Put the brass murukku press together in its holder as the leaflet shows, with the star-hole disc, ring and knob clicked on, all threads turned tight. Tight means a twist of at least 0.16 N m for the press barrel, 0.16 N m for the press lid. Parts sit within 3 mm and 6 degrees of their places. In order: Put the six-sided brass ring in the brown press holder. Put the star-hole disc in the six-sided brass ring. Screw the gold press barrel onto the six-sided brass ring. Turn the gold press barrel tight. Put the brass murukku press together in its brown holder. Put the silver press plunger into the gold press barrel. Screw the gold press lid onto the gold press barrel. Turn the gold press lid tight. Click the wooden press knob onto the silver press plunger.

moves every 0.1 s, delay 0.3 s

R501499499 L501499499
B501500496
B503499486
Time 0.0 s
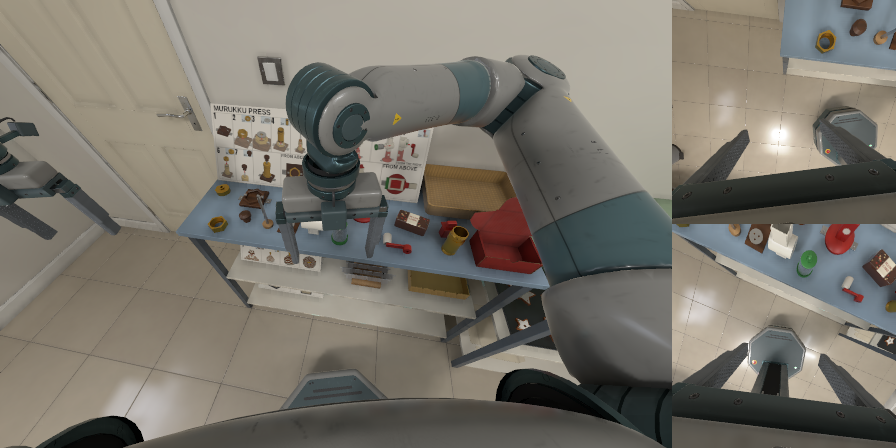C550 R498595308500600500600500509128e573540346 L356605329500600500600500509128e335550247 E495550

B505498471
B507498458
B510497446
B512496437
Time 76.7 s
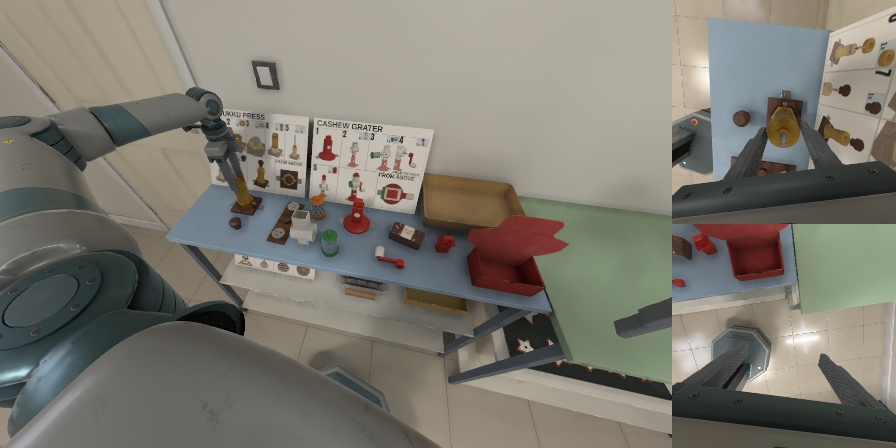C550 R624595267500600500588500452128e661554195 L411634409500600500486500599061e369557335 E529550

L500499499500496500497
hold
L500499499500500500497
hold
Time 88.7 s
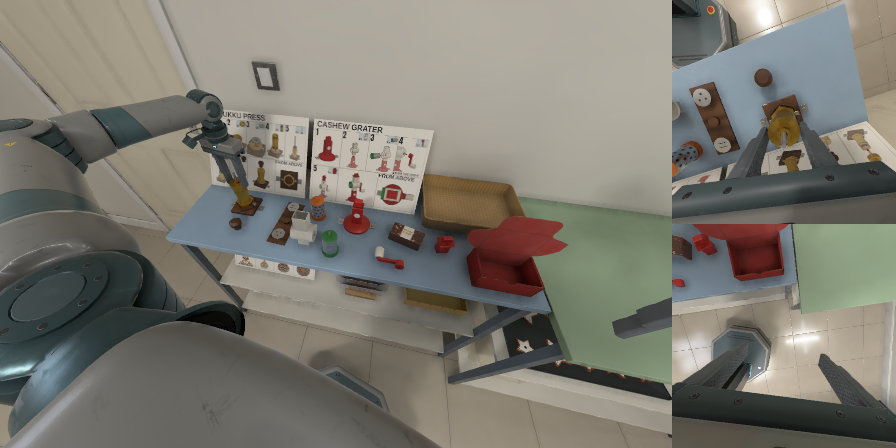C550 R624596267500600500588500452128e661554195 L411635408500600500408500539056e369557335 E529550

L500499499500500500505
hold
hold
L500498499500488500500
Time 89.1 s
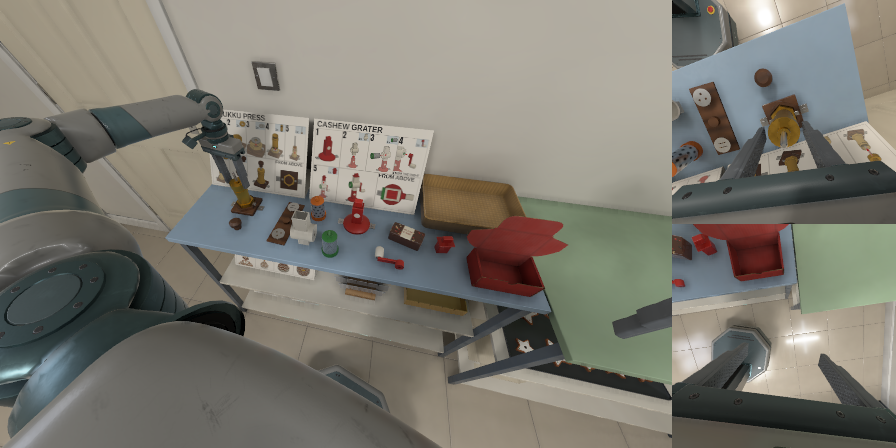C550 R624596267500600500588500452128e661554195 L411635408500600500408500539066e369557335 E529550

L500498499500468500500
L500499499500449500500
L500499499500440500500
L500499498500437500500
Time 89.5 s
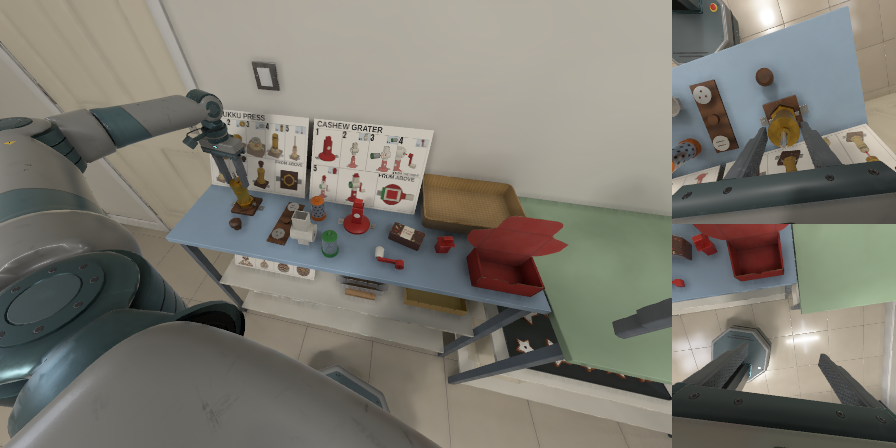C550 R624596267500600500588500452128e661554195 L411635408500600500405500532061e369557335 E529550

L500499498500436500500
L500499499500436500500
L500499499500436500500
L500499499500437501500e501497503
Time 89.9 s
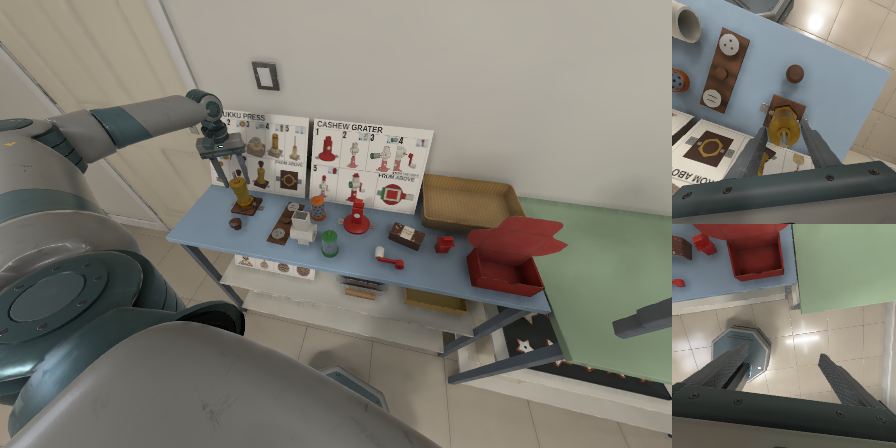C550 R624596267500600500588500452128e661554195 L411635408500600500408500461061e369558335 E529550

L500498499500437501500
L500498499500448500496
L500499499500468500500
L500499499500487500496
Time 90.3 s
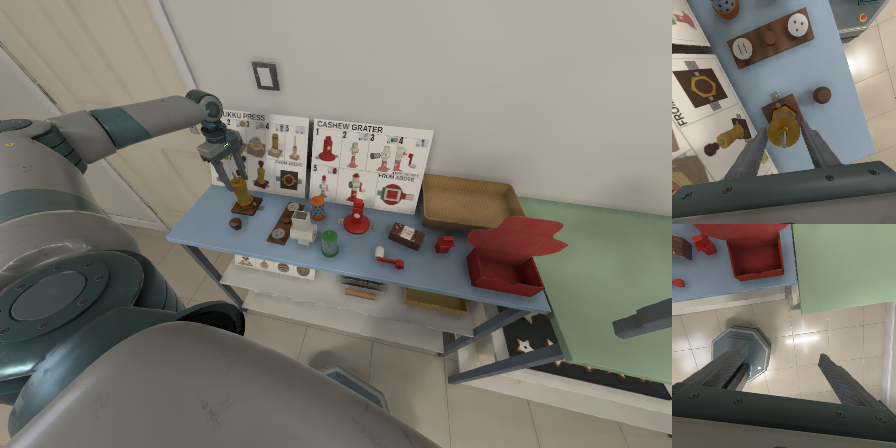C550 R624596267500600500588500452128e661554195 L411635408500600500462500408061e369558335 E529550

hold
hold
hold
L500499499500513500496
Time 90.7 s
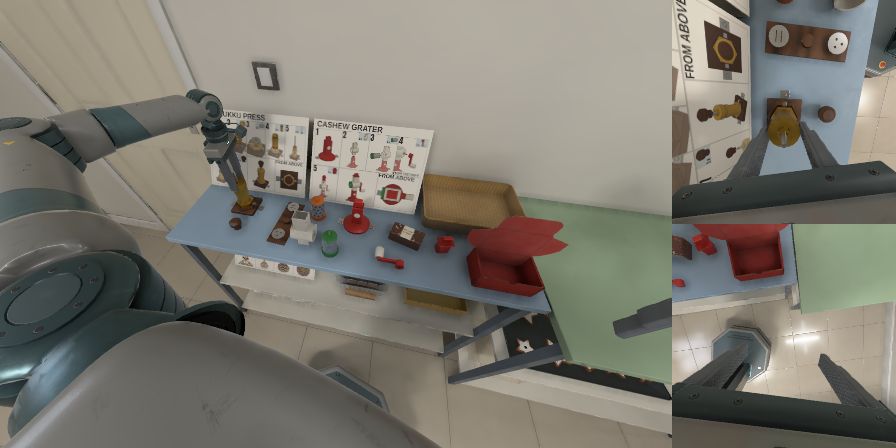C550 R624596267500600500588500452128e661554195 L411635408500600500499500400055e369557335 E529550

L500499499500534500500
L500499499500554500500
L500499499500563500500
L500499499500566500500
L500499499500567500500
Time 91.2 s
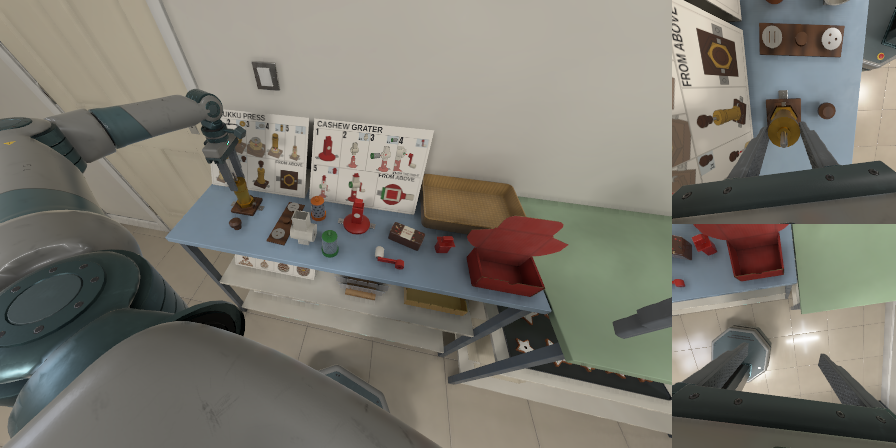C550 R624596267500600500588500452128e661554195 L411635408500600500483500401055e369557335 E529550

L500499499500567500500e500498502
L500499499500567500500
L500499499500554500500
L500499499500533500500
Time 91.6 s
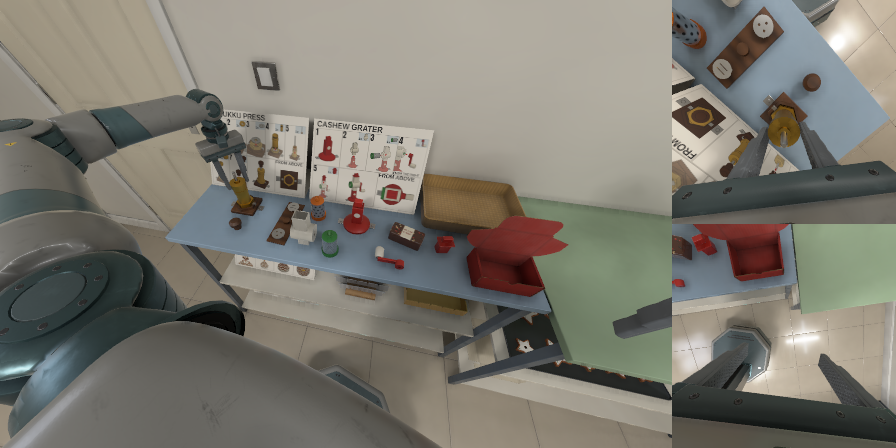C550 R624596267500600500588500452128e661554195 L411635408500600500418500442055e369558335 E529550

L500499498500514499506
hold
hold
hold
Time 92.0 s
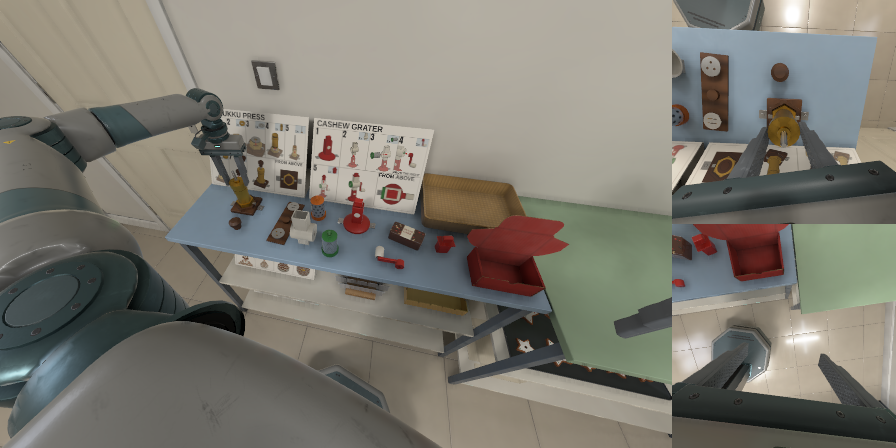C550 R624596267500600500588500452128e661554195 L411635409500600500400500505055e369557335 E529550

hold
L500499498500501500506
hold
hold
L500499498500500500516
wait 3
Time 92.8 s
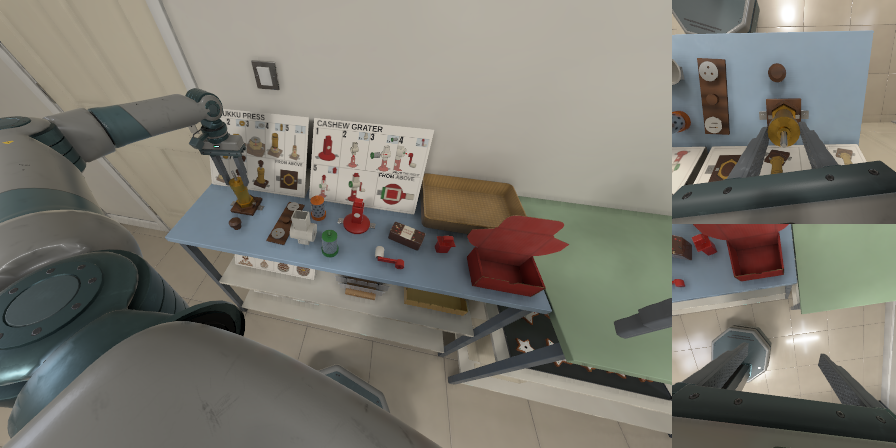C550 R624596267500600500588500452128e661554195 L411635408500600500400500508057e369557335 E529550

L501497499
L501488499
L500475499
L499456496500499500500
L499445489500497500500
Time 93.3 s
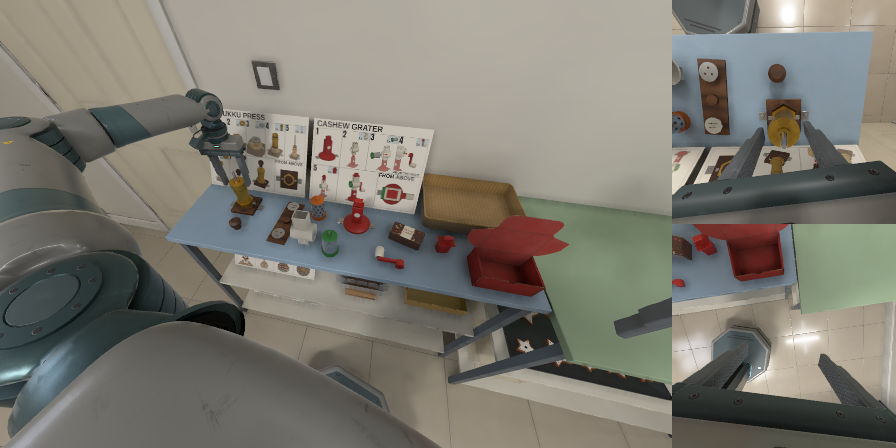C550 R624596267500600500588500452128e661554195 L411635408500600500400500508071e369557335 E529550

L498458466500489500500
L496485443500479500496
L495521435500471500500
L495548441499468500495
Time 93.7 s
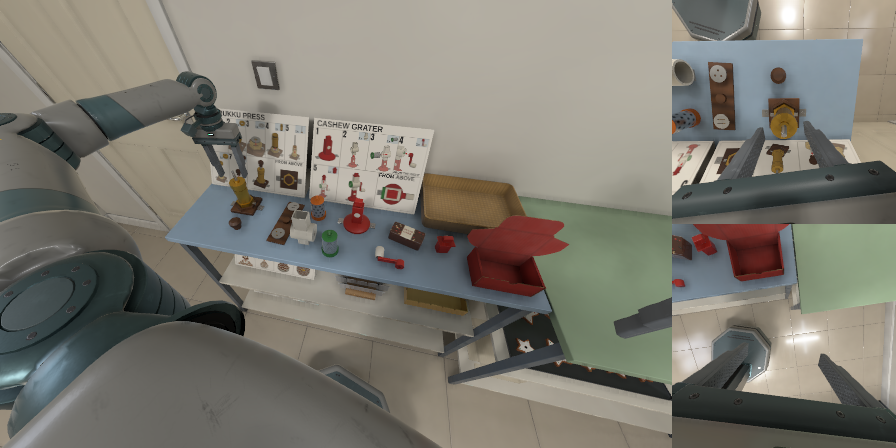C550 R624596267500600500588500452128e661554195 L411622407500600500400500507071e368555333 E529550

L497565458499469499500
L498569473499473499500
L500558486499480499500
L500543492500488500500
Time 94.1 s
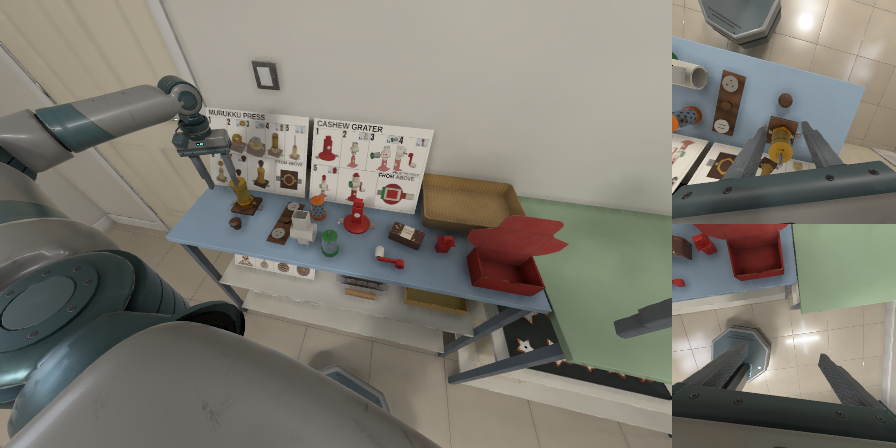C550 R624596267500600500588500452128e661554195 L410624389500600501403500477064e358555321 E529550

L500523496
hold
hold
L500499499500500499500
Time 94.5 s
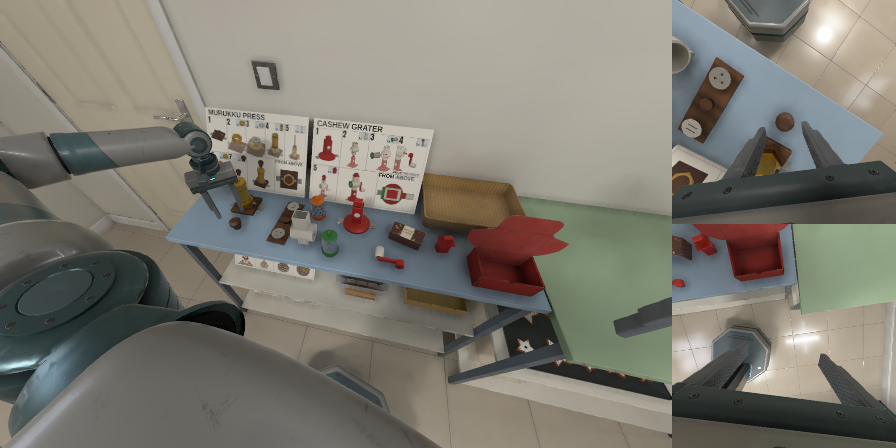C550 R624596267500600500588500452128e661554195 L409646381500600500412500452064e357556318 E529550

hold
hold
L500511499
L500521499
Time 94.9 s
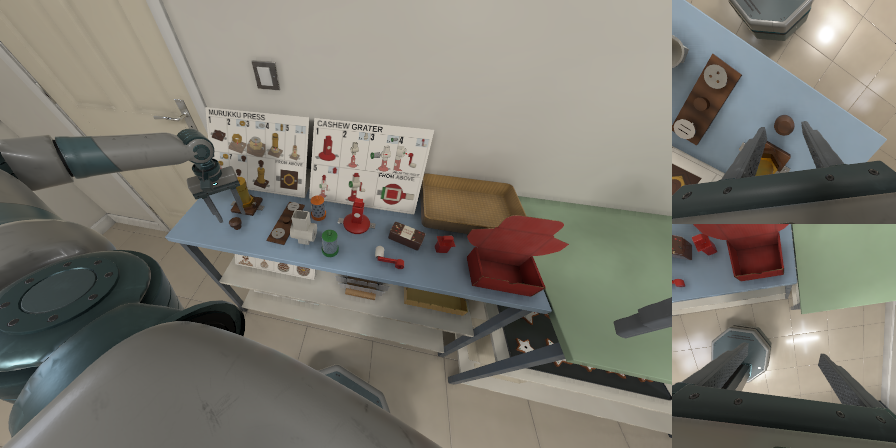C550 R624596267500600500588500452128e661554195 L409648381500600500413500451064e357556319 E529550

L500527499
L500523499
L499514499
hold
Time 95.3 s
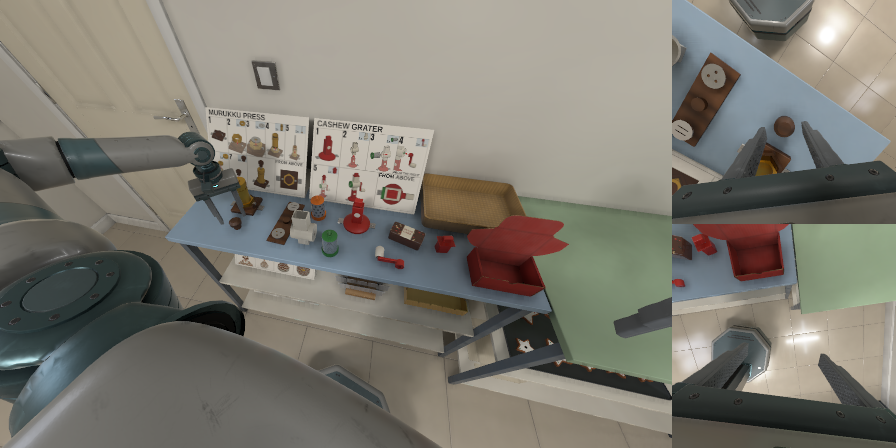C550 R624596267500600500588500452128e661554195 L409652381501600500413500451064e358556320 E529550

L500500499
hold
L500499499500500500460
L500499499500500500460
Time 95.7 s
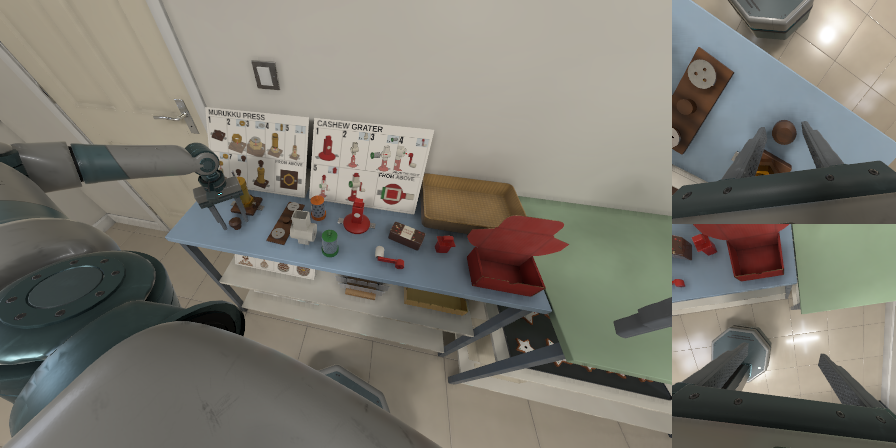C550 R624596267500600500588500452128e661554195 L409658381501600500413500451064e359557321 E529550

L500499499500500500460
L500499499500500500460
hold
hold
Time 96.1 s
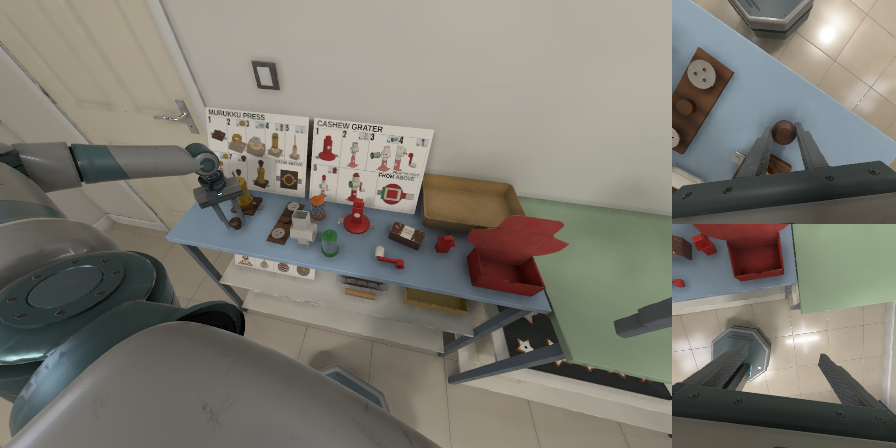C550 R624596267500600500588500452128e661554195 L409658381501600500413500451040e359557321 E529550

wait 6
L500488499
L501473500500499500500
L501451501500497500500
L500433502500495500500
L500420504500494500500
L501414509500493500500
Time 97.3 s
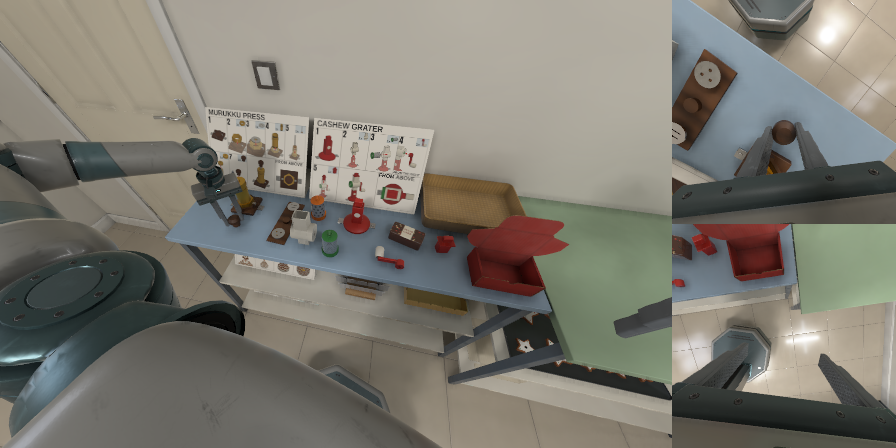C550 R624596267500600500588500452128e661554195 L409653381501600500413500450040e358557320 E529550

L502414519500492500500
L503421532499492500500
L504446550499492500500
L505475562499493501500
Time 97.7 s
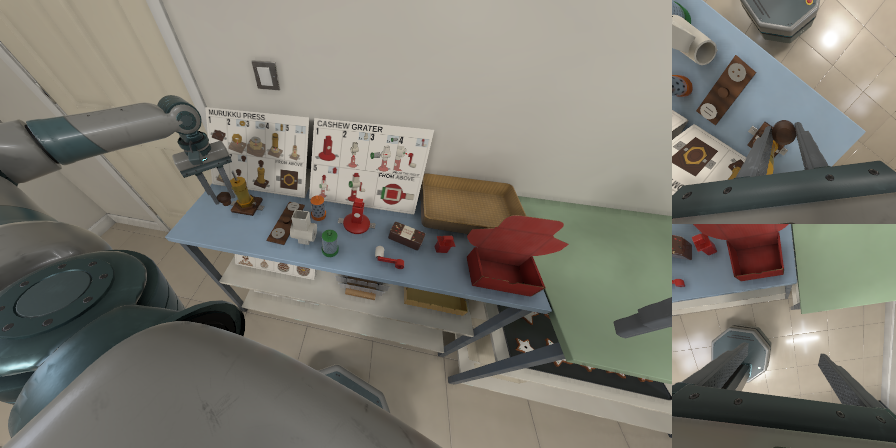C550 R624596267500600500588500452128e661554195 L409626384501600501417501444040e356554317 E529550

L505502554500495501500
L504515537
L501514517
hold
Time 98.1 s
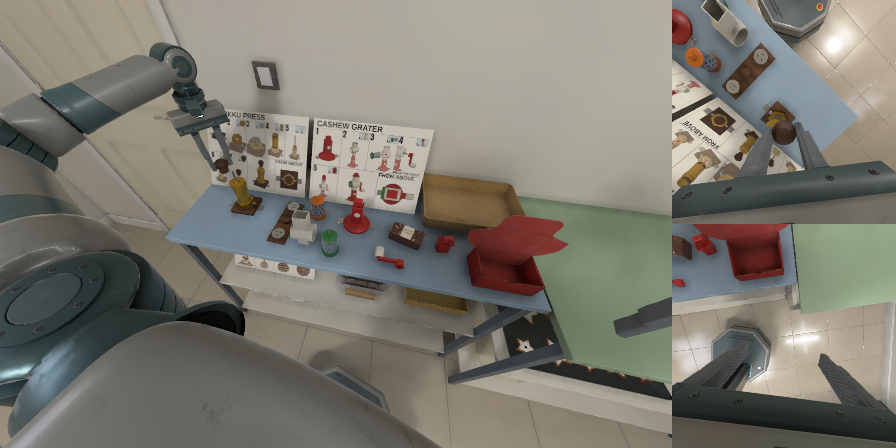C550 R625596267500600500588500452128e661554195 L411609401501600499423500436040e364554328 E529550

L500501500
hold
hold
hold
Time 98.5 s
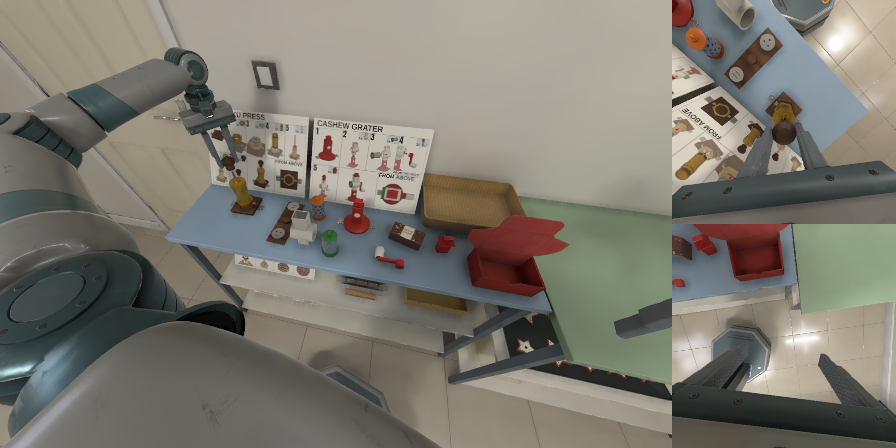C550 R624596267500600500588500452128e661554195 L411613408501600500424501435040e369555334 E529550

hold
L500503499
L500507499
L500511499
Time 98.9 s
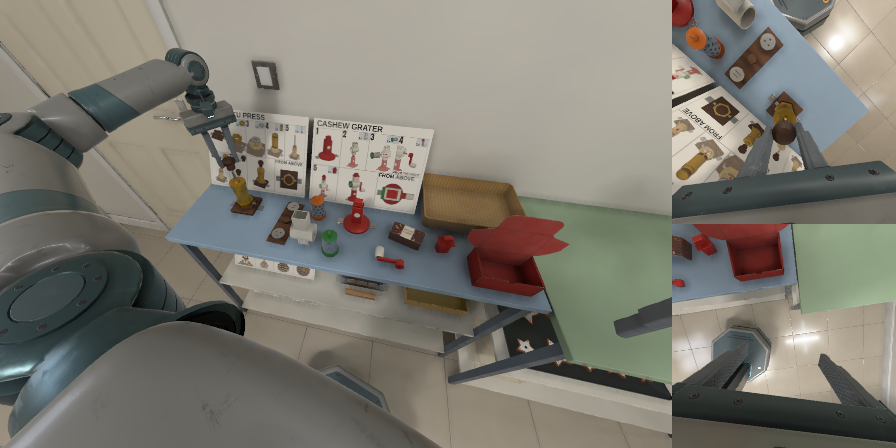C550 R624596267500600500588500452128e661554195 L411613408500600500424501435040e369555335 E529550

L500512499
L500512499e500498502
L500512499e500498501
L500511499e501499502
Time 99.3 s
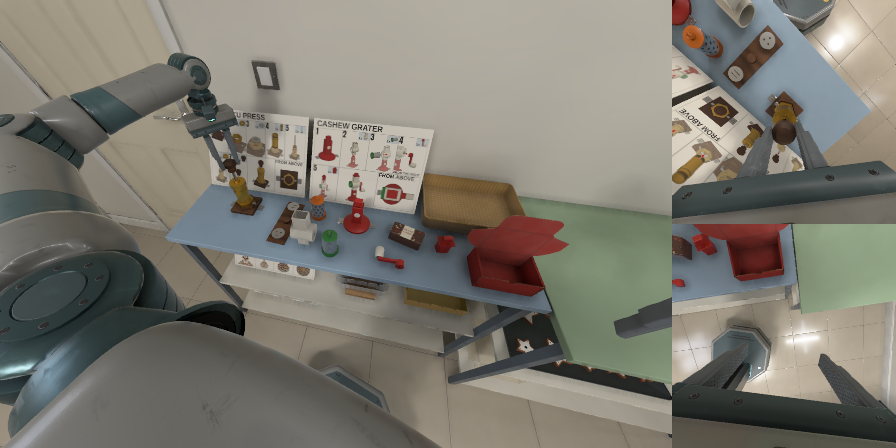C550 R624596267500600500588500452128e661554195 L411616408500600500424500435040e369556335 E529550

L500511498e501502501
Le501502501
hold
L499506500
